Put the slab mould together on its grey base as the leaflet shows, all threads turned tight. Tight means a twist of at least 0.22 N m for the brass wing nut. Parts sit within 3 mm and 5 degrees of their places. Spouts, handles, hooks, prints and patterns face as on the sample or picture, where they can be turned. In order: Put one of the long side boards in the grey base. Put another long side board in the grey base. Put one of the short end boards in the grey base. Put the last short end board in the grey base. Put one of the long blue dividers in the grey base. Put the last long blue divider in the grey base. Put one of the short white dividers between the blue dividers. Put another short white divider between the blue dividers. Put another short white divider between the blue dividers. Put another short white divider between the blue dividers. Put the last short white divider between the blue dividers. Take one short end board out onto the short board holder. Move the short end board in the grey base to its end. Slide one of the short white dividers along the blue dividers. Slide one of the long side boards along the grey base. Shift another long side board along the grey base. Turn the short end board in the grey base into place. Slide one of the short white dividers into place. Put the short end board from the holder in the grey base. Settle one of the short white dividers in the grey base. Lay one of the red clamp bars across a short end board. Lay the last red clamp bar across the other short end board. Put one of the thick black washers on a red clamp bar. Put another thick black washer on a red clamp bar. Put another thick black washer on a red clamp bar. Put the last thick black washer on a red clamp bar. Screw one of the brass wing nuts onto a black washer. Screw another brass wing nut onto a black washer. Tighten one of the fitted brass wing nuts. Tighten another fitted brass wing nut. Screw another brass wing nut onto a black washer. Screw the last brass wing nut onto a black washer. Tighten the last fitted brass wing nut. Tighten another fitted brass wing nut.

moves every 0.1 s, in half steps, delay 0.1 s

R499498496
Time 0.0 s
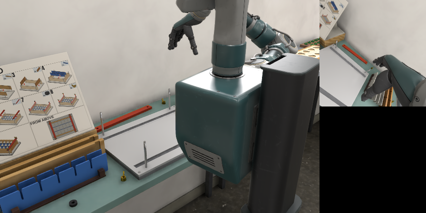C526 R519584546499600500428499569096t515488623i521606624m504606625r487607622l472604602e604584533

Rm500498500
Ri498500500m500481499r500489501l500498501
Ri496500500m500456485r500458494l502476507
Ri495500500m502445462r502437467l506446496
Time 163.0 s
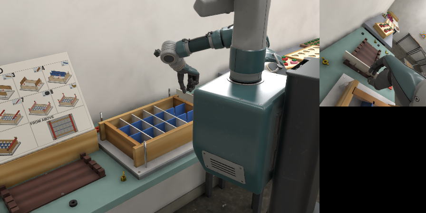C526 R527641585501600500578500563012t515533624i523561625m506560625r490540566l479539559e579570535

R522516537503500501500
R512512517
R506508505
hold
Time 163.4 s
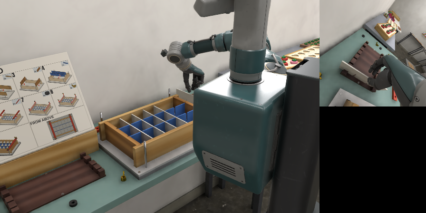C526 R532645595500600500578500563012t515533624i523561625m506560625r490540566l479539559e581574535

hold
hold
R501502497
R501506497
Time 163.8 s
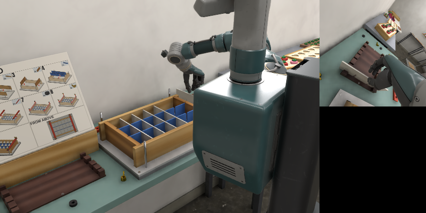C526 R533646595500600500578500563012t515533624i523561625m506560625r490540566l479539559e581574535

R499512498
R499518498501500502500
R499522498
R501522497501502502500
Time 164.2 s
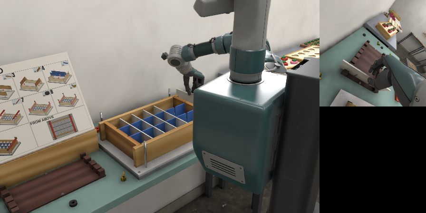C526 R533649596499600500578501563012t515533624i523561625m506560625r490540566l479539559e580575535

R501522497
R501520496498500501500
R499514496
R499508498501500502500
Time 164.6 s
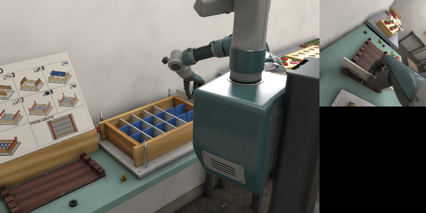C526 R533654595498600499578501562012t515533624i523561625m506560625r490540566l479539559e580577536

hold
hold
hold
Rt501508500i497491499m498494500
hold
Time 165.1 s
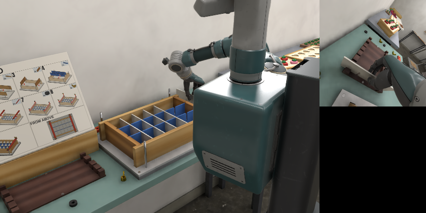C526 R533655596498600500578502562012t515533624i523561625m506560625r490540566l479539559e579578536

Ri498493499
Rt501504499i500496499
Rt501507498i500494498
Rt501509496i500492496m499498499
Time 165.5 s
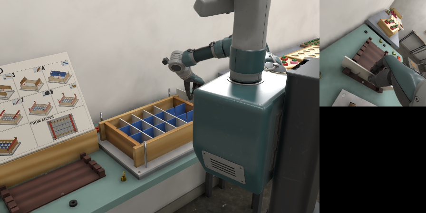C526 R533655596498600500578502562002t515538625i521554625m504555626r490540566l479539559e579578536

Rt501511496i499491496
Rt501513494i499491495m500497498
Rt501515494i498489495
hold
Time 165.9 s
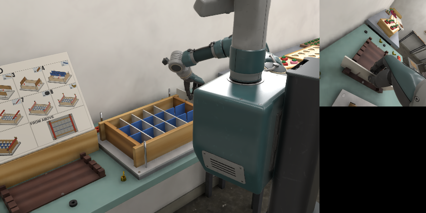C526 R533655596498600500578502562000t515539624i521553624m503554625r490540566l479539559e579578536

hold
R501494496
R501486496
R499474498
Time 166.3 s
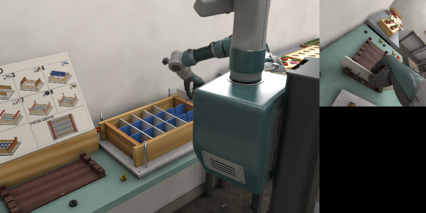C526 R533655596498600500578502562000t515540624i519553624m504555625r490540566l479539559e580578536

R499462498
R501444497
R501430496
R496420489
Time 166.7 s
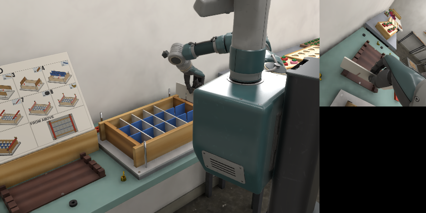C526 R533645596498600500578502562000t514540624i519553624m504555625r490540566l479539559e581575535

R491418478
R484422461
R477430446e501472496
R471442429499502498500e496470495
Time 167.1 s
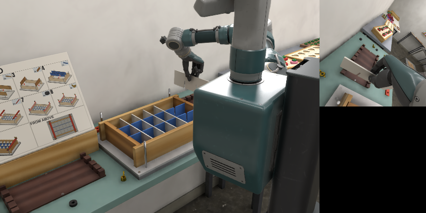C526 R530628590498600500578502562000t514540624i519553624m504555625r490540566l479539559e584571534

R465454417
R465468410
R466482406
R470498405
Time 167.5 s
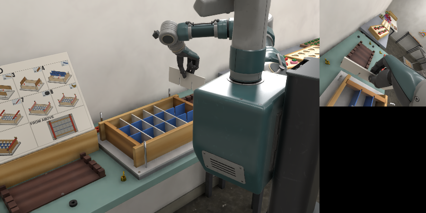C526 R523619572498600500579501562000t514540624i519553624m504555625r490540566l479539559e584566533

R475514407498498501500e488498502
R481526420e488500502
R483534434
R489536453
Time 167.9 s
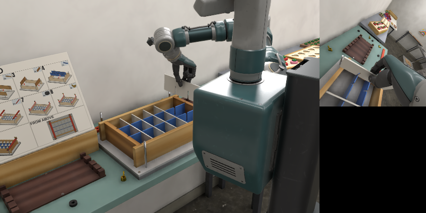C526 R518623554498600500578501562000t514540624i519553624m504555625r490540566l479539559e581565533

R493530471
R498518486
R500508494
R501502496
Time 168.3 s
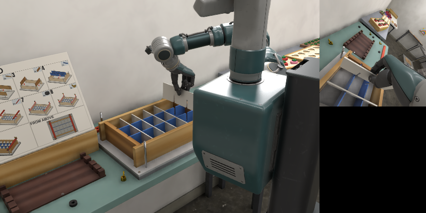C526 R517629549498600500578502562000t514540624i519553624m504555625r490540566l479539559e579567534

hold
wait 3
R501500497
R499502498502500499500
R499504496504502499500
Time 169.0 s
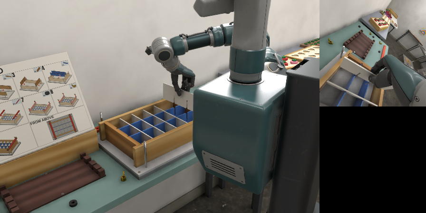C526 R517629549498600500578502562000t514540624i519553624m504555625r490540566l479539559e579567534

R499506496503504497500
R499508496503504497500
R497508497503502497500
R499508496503502497500
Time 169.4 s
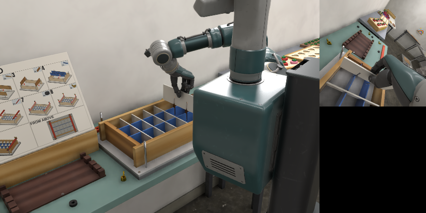C526 R517631549500600502580499560000t514540624i519553624m504555625r490540566l479539559e577567534

R499508496503502497500
R499508496504502499500
R499508496
R501508497
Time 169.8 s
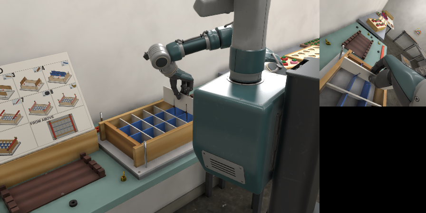C526 R516633549502600504580496559000t514540624i519553624m504555625r490540566l479539559e575568535

R501508497
R501508497
R499508496
R499506496
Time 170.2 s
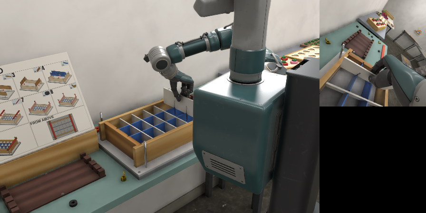C526 R516635549502600504580496559000t514540624i519553624m504555625r490540566l479539559e574569535

R499504498
R501502497
hold
hold
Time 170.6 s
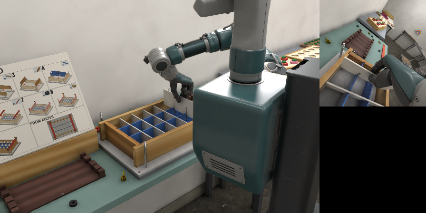C526 R516636549502600504580496559000t514540624i519553624m504555625r490540566l479539559e574570535

hold
R499504498
R499512498499500498500
R499522496
R499530496e494506502
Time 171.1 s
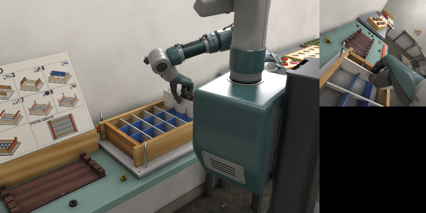C526 R516638549502600504580496559000t514540624i519553624m504555625r490540566l479539559e574570535

R501536497500502500500e494508502
R501536497
R501536497
R499532498
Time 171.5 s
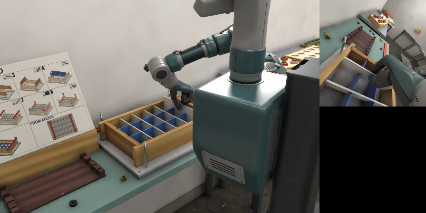C526 R516646549503600504581496559000t514540624i519553624m504555625r490540566l479539559e572572536

R499524498
R501516497
R501510497
hold
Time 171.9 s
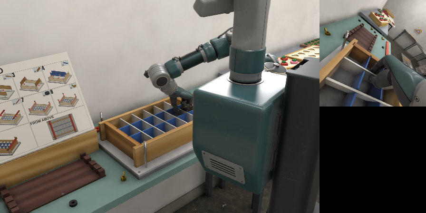C526 R516651549503600504581496559000t514540624i519553624m504555625r490540566l479539559e570575536

Rt500503500i502498500m501499501
Rt501505500i502496500
Rt502506500i502495499m501498501
Rt502509499i501493498m500497499
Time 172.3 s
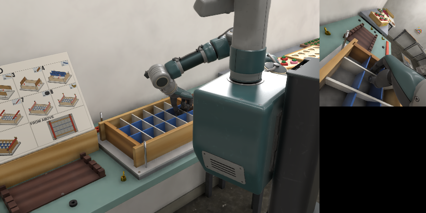C526 R516652549502600504581496559001t514539624i521554625m504555626r490540566l479539559e570575536

Rt502508498i500494498
Rt500503499i499498499m500499499
Rt499499499i499501500m500501500
Rt499499499i499502500m500502500
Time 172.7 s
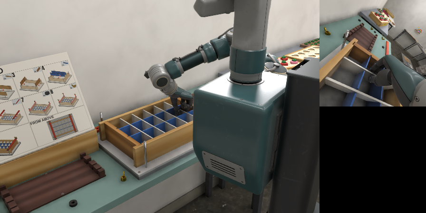C526 R516652549502600504581496559000t515539625i523553625m504555626r490540566l479539559e570575536

Rt500498499i499503500m500503500
Rt500498500i499503500m500503500
Rt500494500i500506500m500506500
Rt501490500i501511500m501510499
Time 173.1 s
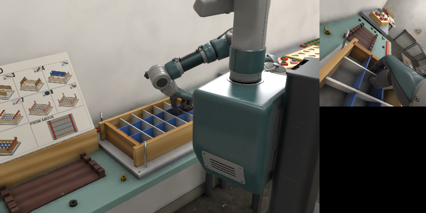C526 R516652549502600504581496559006t514536624i521556625m504558626r490540566l479539559e570575536

Rt501486500i501515500m501514499
Rt501484499i501517500m501516499
Rt500483500i501517500m501517500
Rt500482500i501517500m501517500
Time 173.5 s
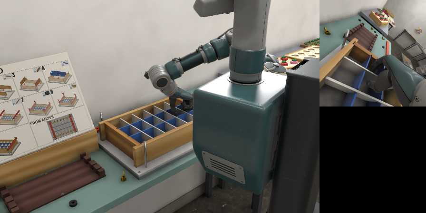C526 R516652549502600504581496559035t515523625i522572625m505573625r490540566l479539559e570575536

Rt500482500i501518500m501521500
Rt500482500i500517500m501527499
Rt501480498i500514500m501535497
Rt501477496m501538495
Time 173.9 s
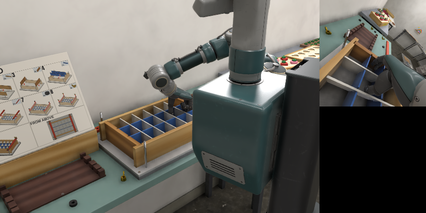C526 R516652549502600504581496559069t514506625i524595626m506584626r490540566l479539559e570575536

Rt502476493i500507498m500539491
Rt502473491i500508497m500539488
Rt502471490i501509497m500541486
Rt500467489i501510497m501543485
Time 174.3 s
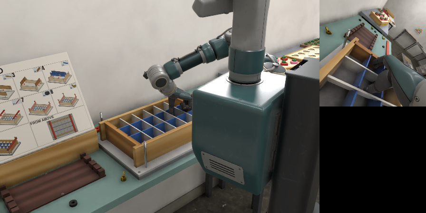C526 R515652549502600504581496559075t516506627i523600626m506591629r490540566l479539559e570575536

Rt498464488i501511496
Rt498462487i501512496
Rt498462485i501513495
Rt499461483
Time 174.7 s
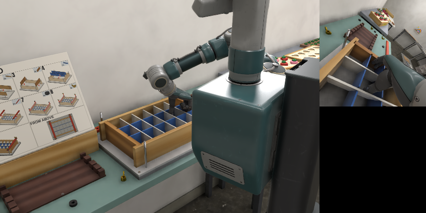C526 R515652549503600504581496558077t515503626i523600626m506591629r490540566l479539559e570575536

Rt501459482
Rt501456480i501514494
Rt502455479i501515494
Rt500456479i501516493
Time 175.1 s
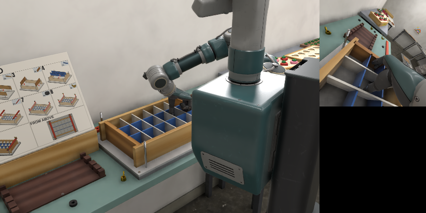C526 R515652549503600504581495558078t516503627i523600626m506591629r490540566l479539559e569575536

Ri501517492m500542484
Rt500456480i501518492
Ri501519491
Rt501457481i502521491m500543485
Ri502522490
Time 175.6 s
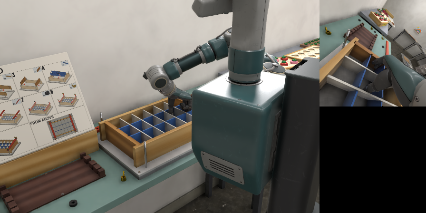C526 R515652549503600504581496558077t516503627i523600626m506591629r490540566l479539559e569575536

Ri502522490
Ri502523489
Rt501456480i502524488
Ri502525488
Rt502456480i502526487m499543485
Rt502455480
Ri502527486
hold
Ri503527486
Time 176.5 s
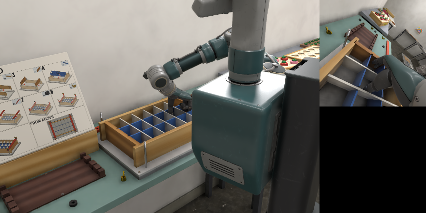C526 R515652548502600504581496559078t516505627i523601626m506594629r490540566l479539559e570575536

Ri503527486m500540485
Ri503528485
Ri503528484
Rt502453479i503528484m500539484
Ri503528484m500538485
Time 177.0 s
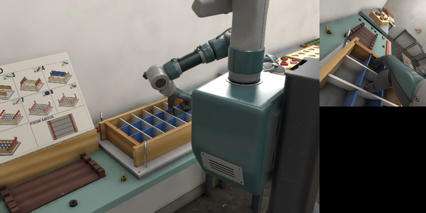C526 R515652548502600504581496559078t517505627i523602626m506593629r490540566l479539559e570575536

Ri503529484
hold
Ri503530483
Rt502453479
hold
R510496505i503530483
R512490505i503530483
R513484507i503530483m499538486
R511470507i503531482
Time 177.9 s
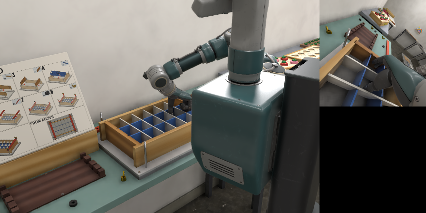C526 R515652548502600503581496559078t517505627i524602625m506594628r490540566l479539559e570575536

R513452507i503531482
R516438505502496499500
R525434507502490499500m500537486e538470494
R537442505498480501500t497449479m501535487
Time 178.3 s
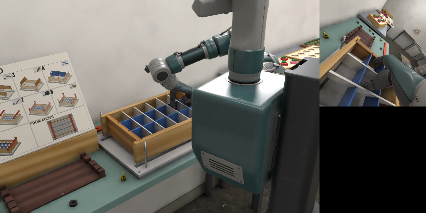C526 R518644550503600504581495559078t522510628i524606624m506600627r490540566l479539559e573573536

R554454504498470501500t496448478i502526484m500533487
R576474509499460498500t493446478i502523485
R596488512499452498500t487444478i502521486m502532487
R607500512497446499500t481443478i502519488
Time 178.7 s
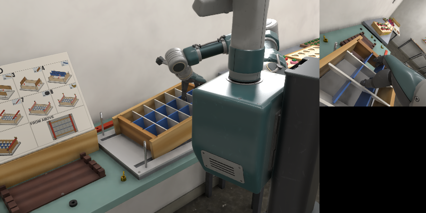C526 R531637553502600504567496574075t531516628i525612622m506600627r490540566l479539559e590571533

R612506511497444497500i500516490
R614514508497444497500t484449478i498508494m498532487
R617518505497442497500i498493504
R612520511500440500500t486492495i498483509m495501500
